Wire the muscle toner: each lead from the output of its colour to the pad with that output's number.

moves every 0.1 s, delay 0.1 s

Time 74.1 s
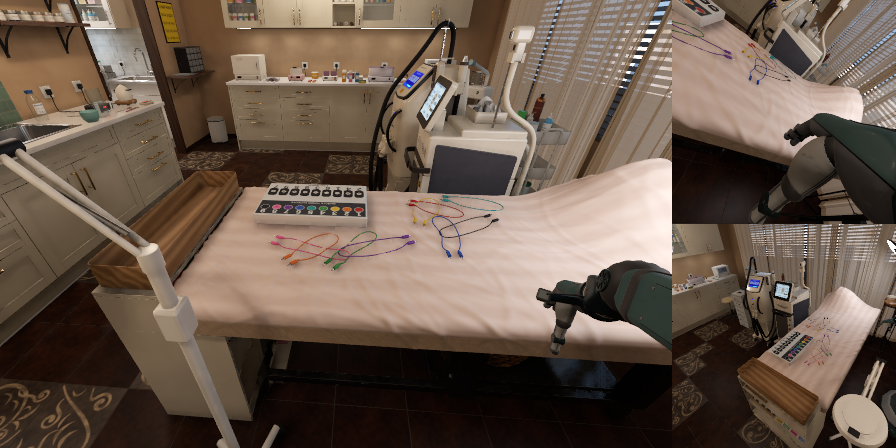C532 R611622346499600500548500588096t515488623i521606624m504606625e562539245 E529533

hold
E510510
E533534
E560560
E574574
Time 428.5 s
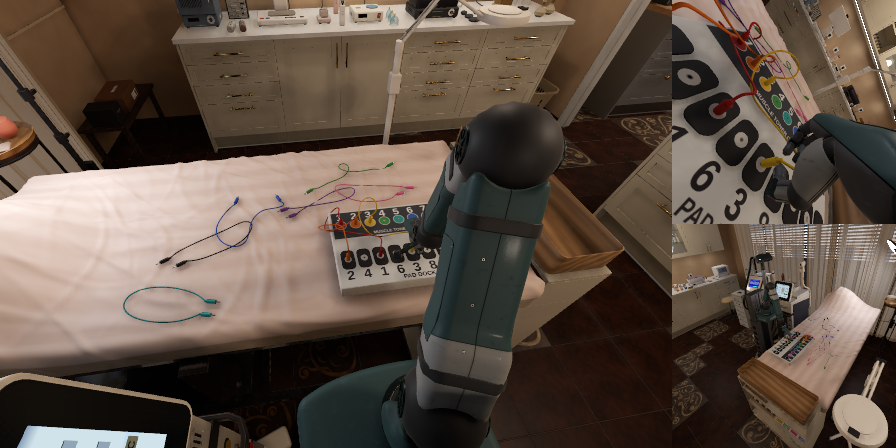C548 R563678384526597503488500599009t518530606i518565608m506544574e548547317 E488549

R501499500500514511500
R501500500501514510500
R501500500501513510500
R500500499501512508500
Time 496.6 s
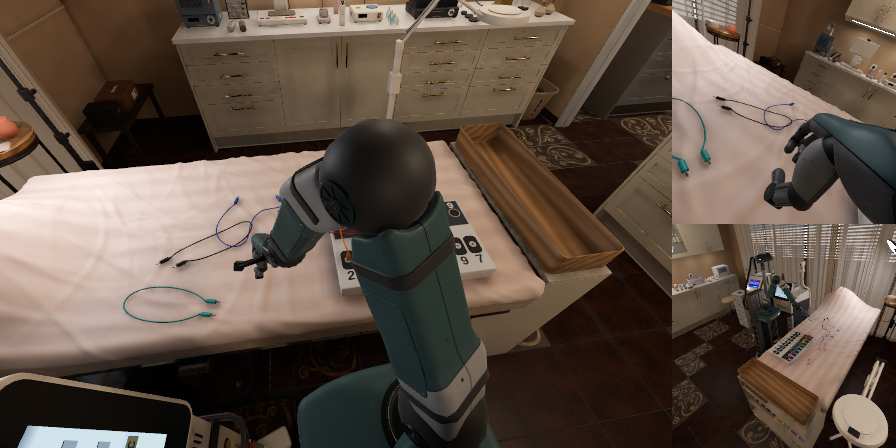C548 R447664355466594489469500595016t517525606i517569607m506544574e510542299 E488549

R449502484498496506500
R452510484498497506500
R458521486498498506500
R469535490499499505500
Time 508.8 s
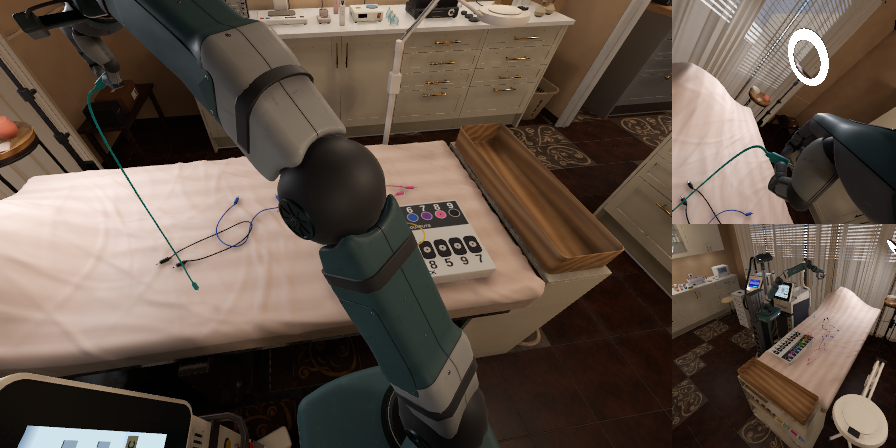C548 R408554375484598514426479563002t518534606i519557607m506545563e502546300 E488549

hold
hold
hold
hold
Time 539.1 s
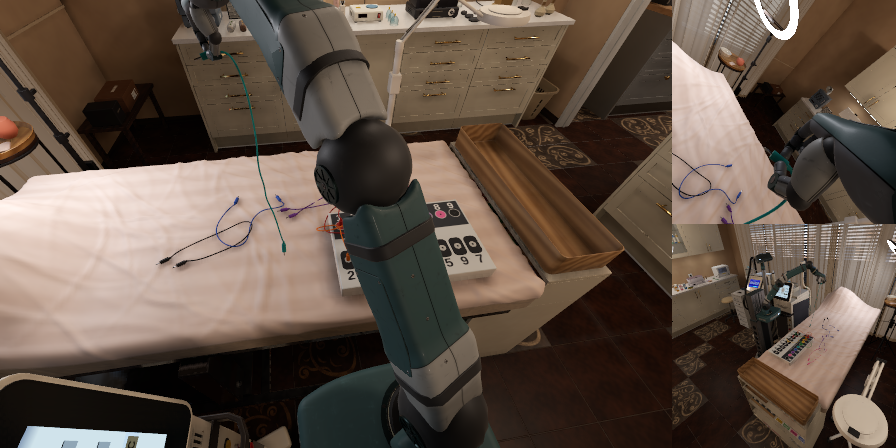C548 R444554401494599509444490582001t519535606i519555608m507546562e509549311 E488549

hold
hold
R505507501501500499500
R510514502501499497500
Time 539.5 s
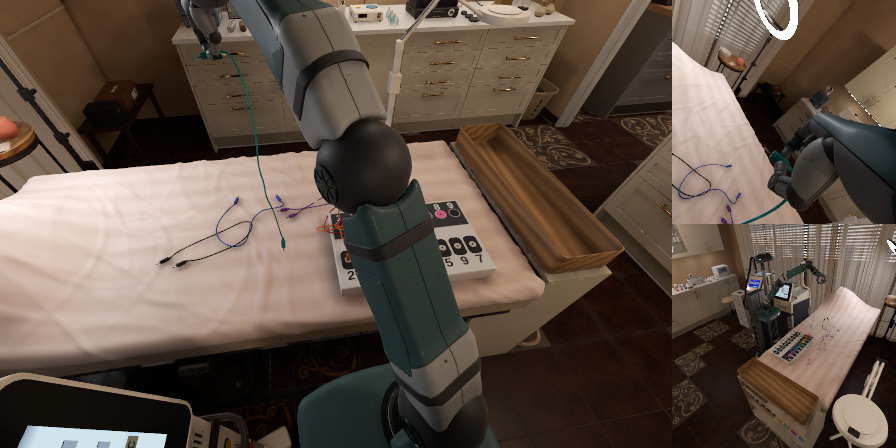C548 R444554401494599509444490582001t519535606i519555608m507546562e509549311 E488549

R518519503499498494500
R525522506498497492500
R533526508499497491500
R539527508500497491500
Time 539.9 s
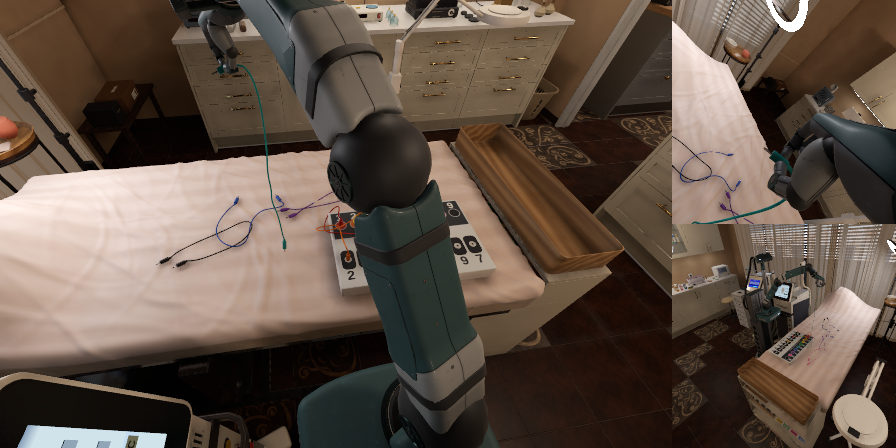C548 R451561403502600508441495580001t519535606i519555608m507546562e514545308 E488549

R542528509502497492500t500512494i503488492
R541529510504497493500t500514493i503486491
R540531509505497494500t500512494i503488492
R540532508505497494500t500514493i503486490
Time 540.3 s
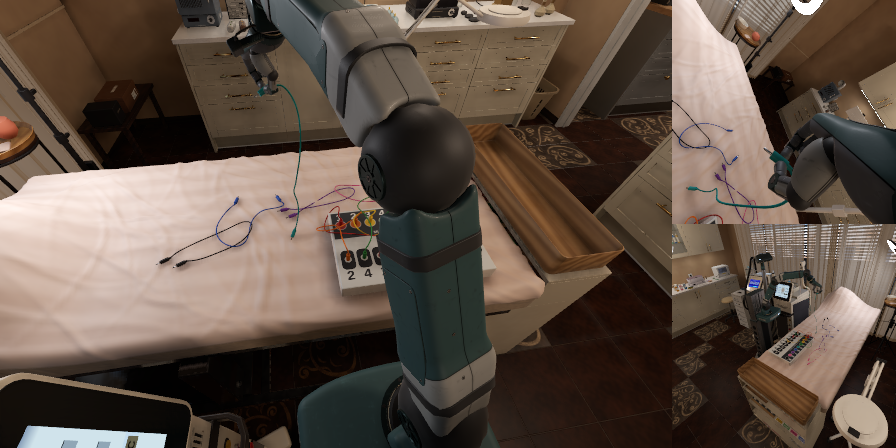C548 R468574406513599511437500577001t519535606i519555608m507546562e521541303 E488549

R537535508505497494500t501516491i504484488
R535538508505497494500t501518490i504482487
R533539507505497494500t502516491i504484488
R531540507506497494500t502518490i504482487
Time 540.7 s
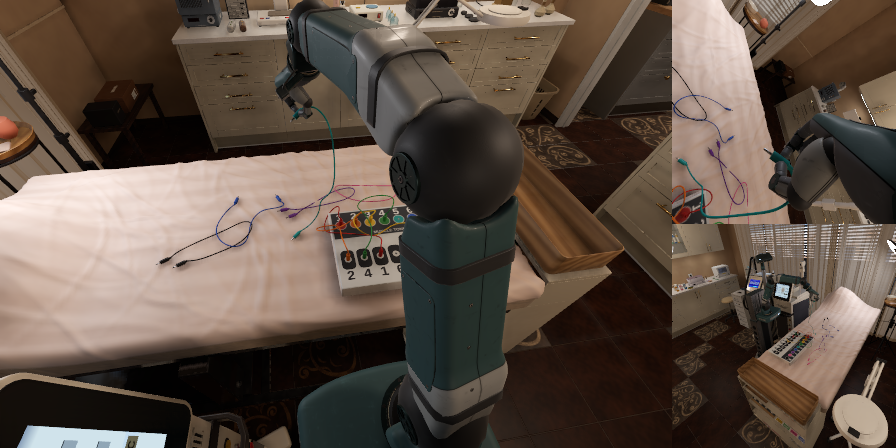C548 R486591410522595520433500574000t518535606i519555608m507546562e528537298 E488549

R530542507506497494500
R529542506505497494500t501514493i503486490
R530542507505498494500t500510495i502489492
R531541508505499495500
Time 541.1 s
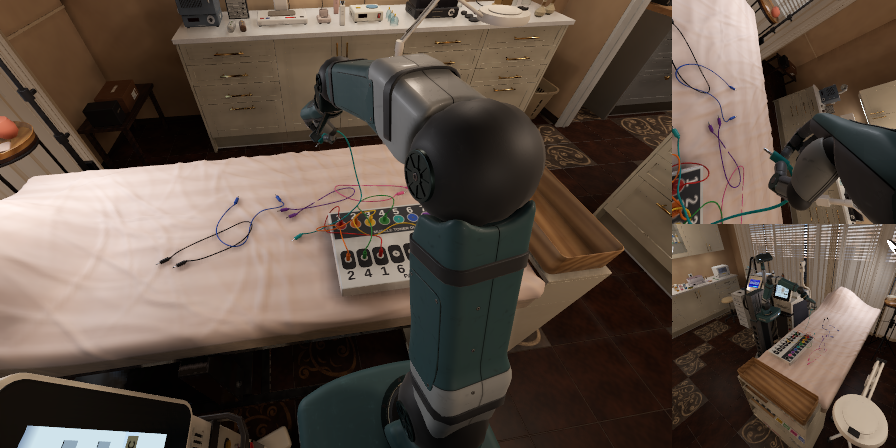C548 R497607413528592528430500571000t519535606i519555608m507546562e530537298 E488549

R532540509505500495500
R533538510505500495500
R535536510505501495500t502512494i499488492
R537536511505501495500t502511495i499489493
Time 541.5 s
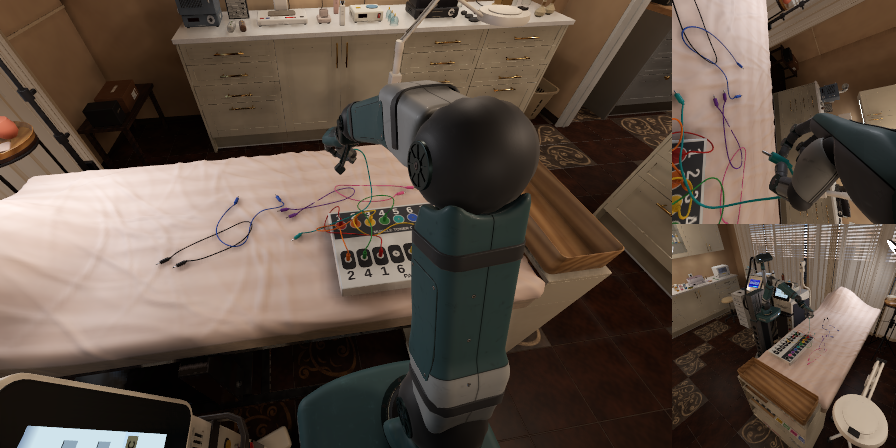C548 R510624417535587535429500571001t517535606i522555608m507546562e531539303 E488549

R538534513505502495500
R539532513504503495500t502513494i501487491
R539531513504503495500t502515492i503485489
R539531513504503495500t502518490i504483487
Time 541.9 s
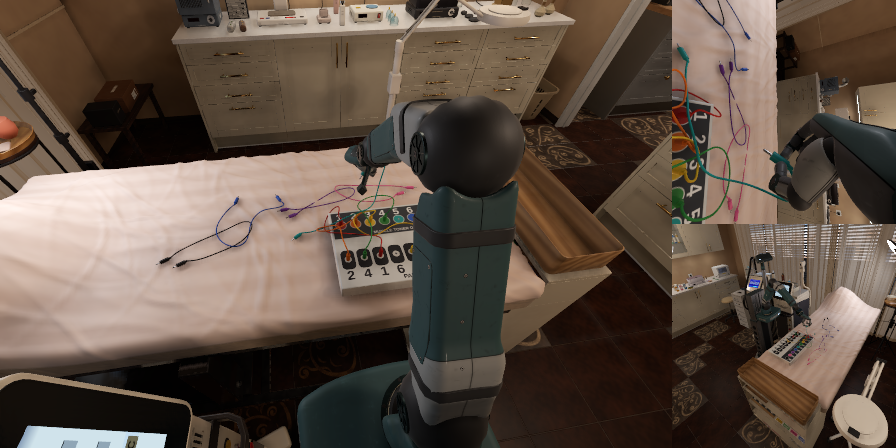C548 R529641423543581540432500573001t518535606i519555608m507546562e535544314 E488549

R539530514505503496500t502515492i503485489
R540531513505503495500t502517490i503483487
R540532509504503495500t503519489i505481486
R538533504504503495500t503521487i505480484
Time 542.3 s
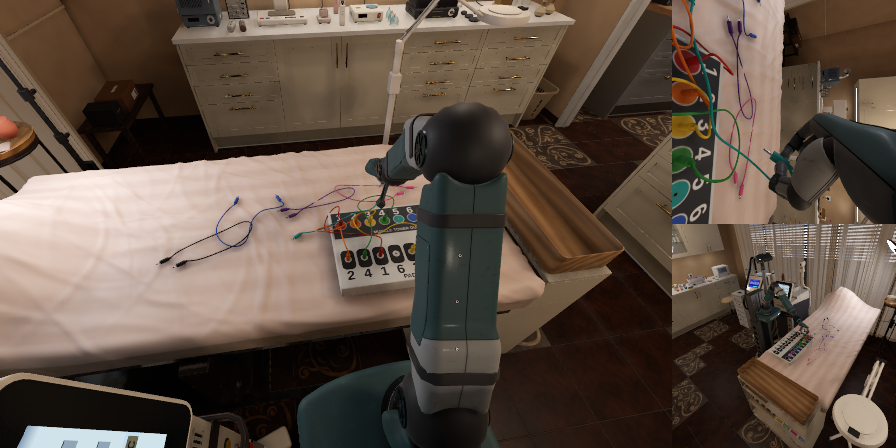C548 R546654429550575543435500576000t518535606i519555608m507546562e540552324 E488549

R533533493505502494500t503522486i505479483
R526531482505501494500
R516526475505500495500t502519489i505481486
R508522475504499496500t501515492i503485489m500500499
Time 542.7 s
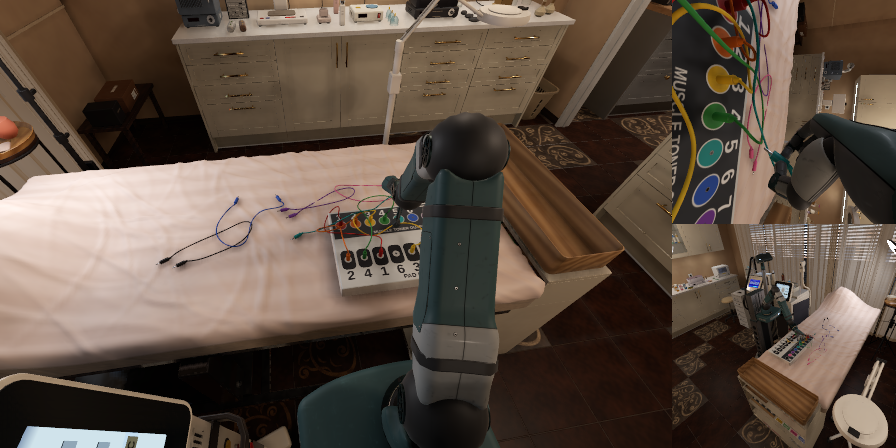C548 R557666426556569546437500578000t519535606i519555608m507546562e544557329 E488549

R504519483502499497500t501510495i503488492
R502516492i502489492
R501510498
Rt500512494i502488493m500500501
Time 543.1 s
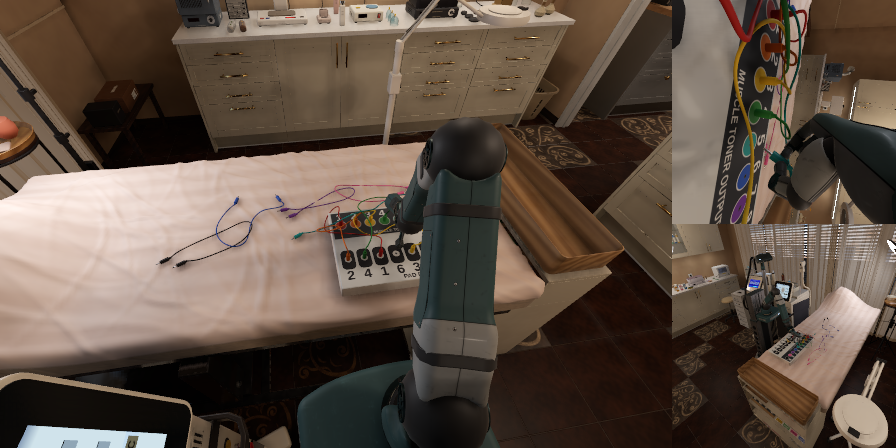C548 R560675419559565549437500577001t519535606i519555608m507546561e545560332 E488549

hold
hold
hold
hold
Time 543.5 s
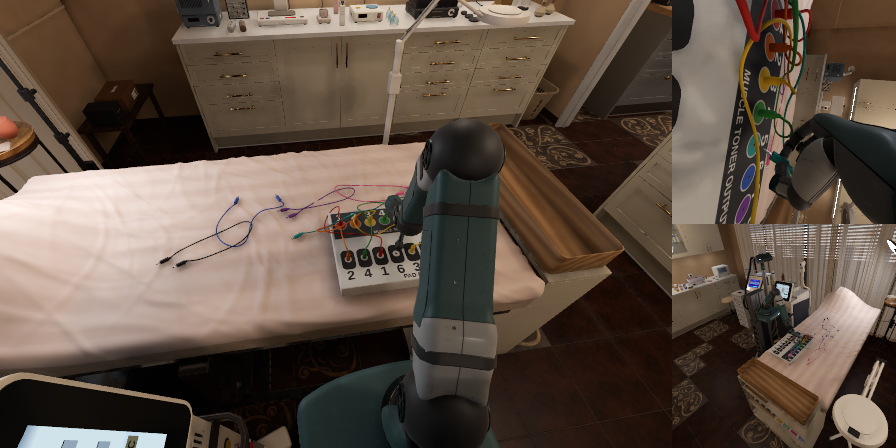C548 R560676419559565549437500577001t518535606i520555609m507546562e545560333 E488549

hold
hold
R500506503
R501512505
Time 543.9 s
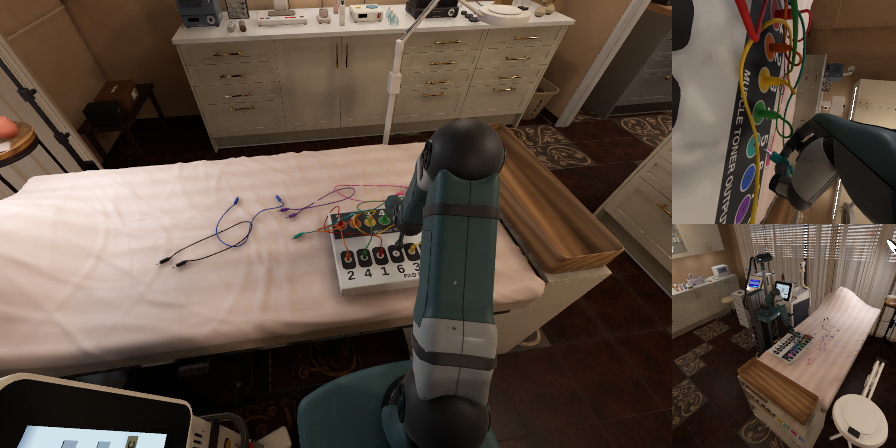C548 R560676419559565549437500577001t518535606i519555609m507546562e545561333 E488549

R501513507500500499500
R502510507
R501506506
R501505504
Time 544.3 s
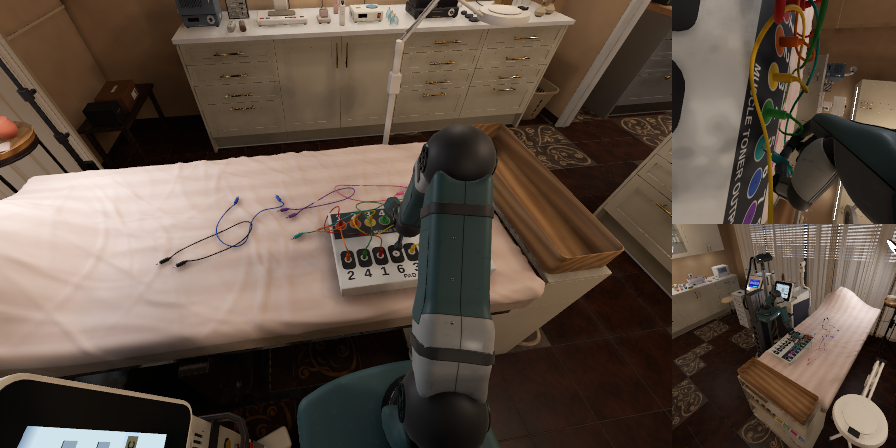C548 R560680422559564549436500577001t518535606i519555609m507546562e545565336 E488549

hold
R500501501
hold
hold
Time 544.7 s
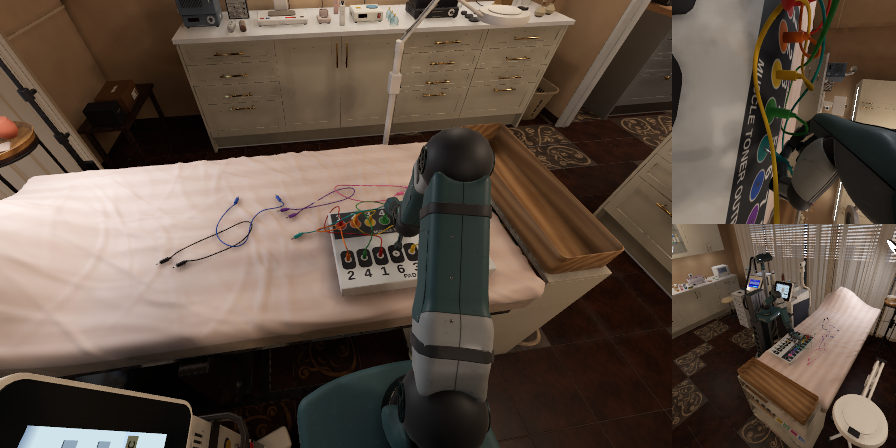C548 R561682423559564549436500577001t518535606i519555609m507546562e546566337 E488549

hold
hold
hold
hold
R500502500500500500500t501510495i501489494
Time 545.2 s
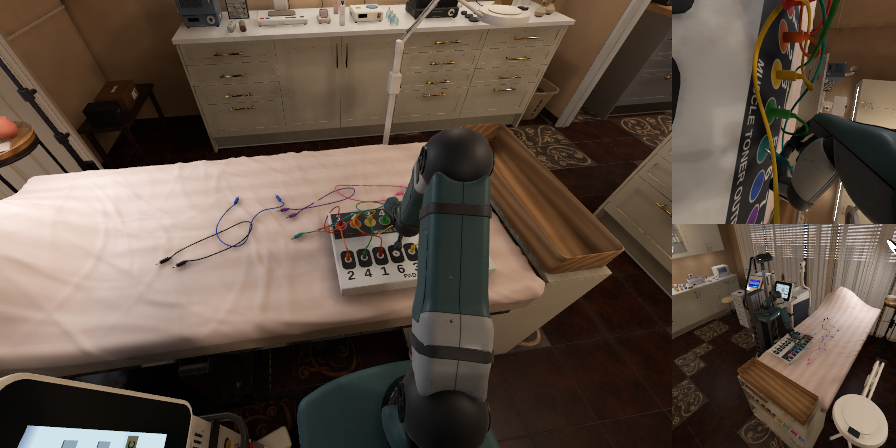C548 R560682423559564549436500577001t518535606i519555609m507546562e546566337 E488549

R499504499t501508496i501491495
R498503498t501506497i501493496
R497501497
R496499496500499500500
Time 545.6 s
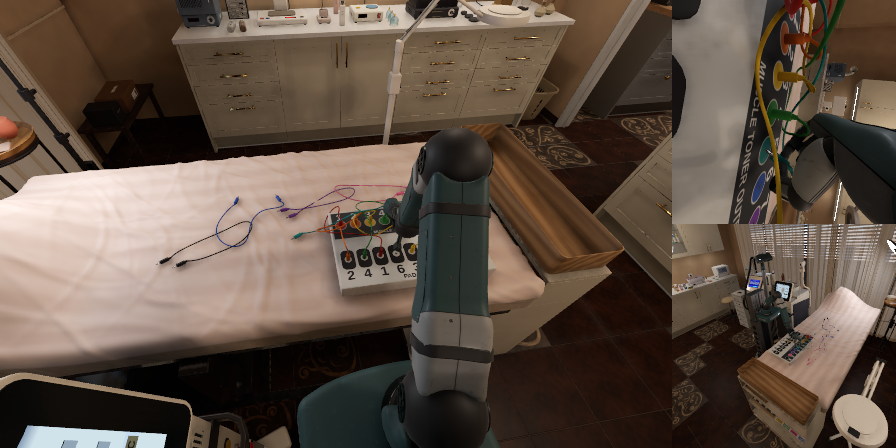C548 R560682423559564549436500577001t517535606i519555609m507546562e545567338 E488549

R496499495
R496499495t501506498
R496499495
R496500495499499500500
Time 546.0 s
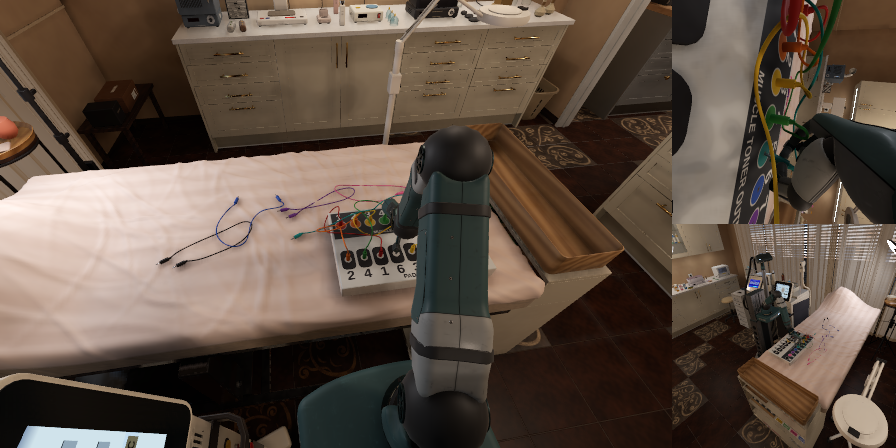C548 R558681421558564550436499577001t518534607i519556609m507546562e545565337 E488549

R496500495i500494496
hold
Rt501505498i501494497
Ri501495497m500499501
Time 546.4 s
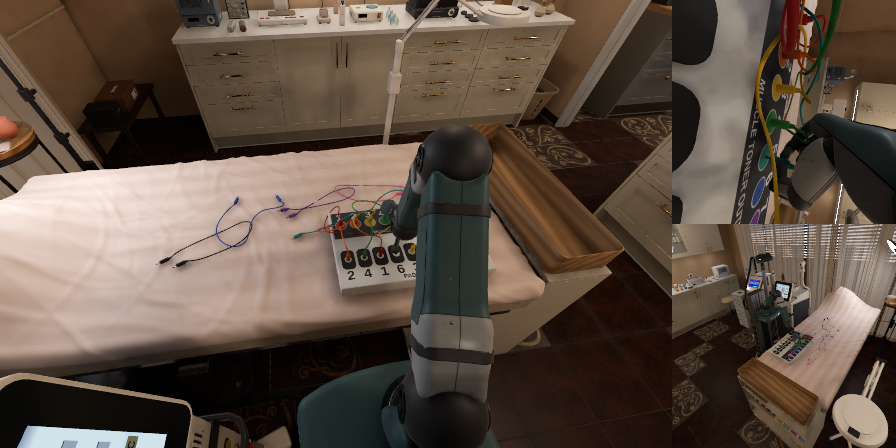C548 R557681420558565549435500576001t517534607i518556609m507546562e544564336 E488549

Rt500503499i501496498m500499502
Rt500505498i501494497m500499504
R498500499t501507496i502492495m500500503
R497501498500499500500t501509495i502490494m500500501
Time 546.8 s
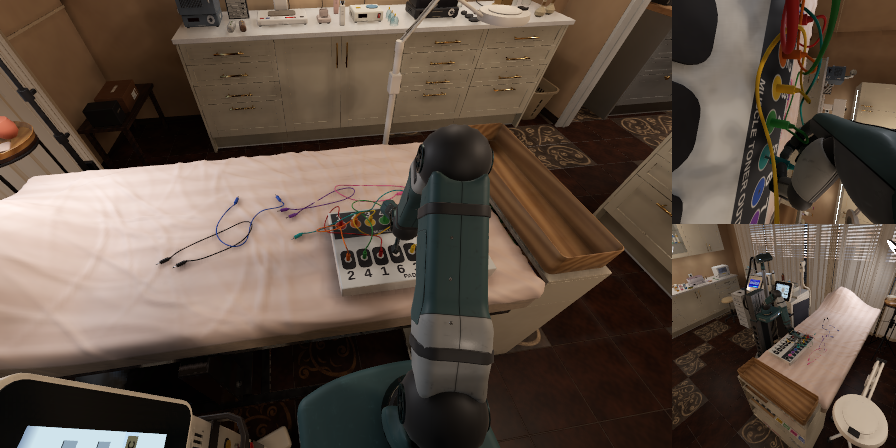C548 R557681420558565549435500576001t517534607i519556609m507544565e544564336 E488549

R497502498t501511494i502489493m500500498
R499504498t502513493i502487492
R500505499t502514492i502485490
R500505499t503516491i502484489m500501499
